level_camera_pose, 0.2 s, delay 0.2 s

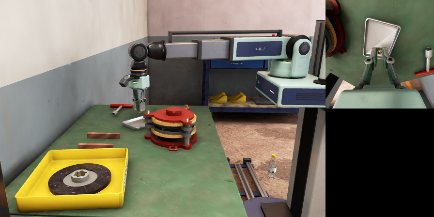R -97 325 1112, 0 100 0, -86 0 51, 12. Base. Camera 401, 0 28 96, 100 0 0
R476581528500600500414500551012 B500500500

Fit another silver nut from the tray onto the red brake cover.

R484563517500600500406500466000
